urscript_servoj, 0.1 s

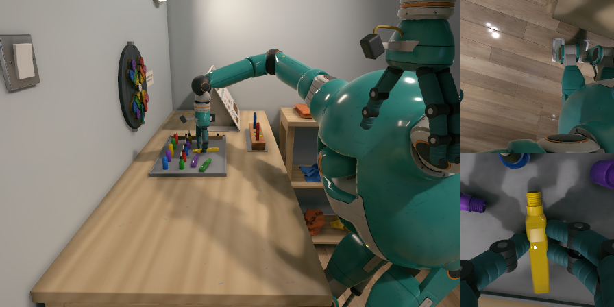R joints -49 103 65 104 101 -75 104, 387 -510 26, 0 0 -100, 0 -100 0, 12, tips 0 -14 145, 12 14 146, -12 15 146. L joints 170 106 -82 131 -35 115 -17, 242 285 309, 0 0 -100, 0 -100 0, 126, tips 0 75 145, 12 -74 147, -12 -74 147. Torso joints 362. Base. Camera 580 645 441, -23 -91 -35, -97 25 0
servoj([-0.8571, 1.7894, 1.1362, 1.8086, 1.7641, -1.3137, 1.8164]) # right
rq_move(231) # right
set_thumb([0.000, -0.014, 0.145]) # right
set_index([0.012, 0.014, 0.146]) # right
set_middle([-0.012, 0.015, 0.146]) # right
servoj([2.9621, 1.8428, -1.4349, 2.2836, -0.6062, 2.0149, -0.3013]) # left
rq_move(0) # left
set_thumb([0.000, 0.075, 0.145]) # left
set_index([0.012, -0.074, 0.147]) # left
set_middle([-0.012, -0.074, 0.147]) # left
set_torso([0.362])
set_base([0.000, 0.000, 0.0000])

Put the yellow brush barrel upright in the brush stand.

servoj([-0.8247, 1.7246, 1.1727, 1.8625, 1.7338, -1.3260, 1.8305]) # right
rq_move(255) # right
set_thumb([0.000, 0.000, 0.138]) # right
set_index([0.012, 0.002, 0.142]) # right
set_middle([-0.012, 0.004, 0.142]) # right
servoj([2.9639, 1.8433, -1.4336, 2.2848, -0.6038, 2.0154, -0.2991]) # left
set_base([0.000, 0.000, -0.0001])
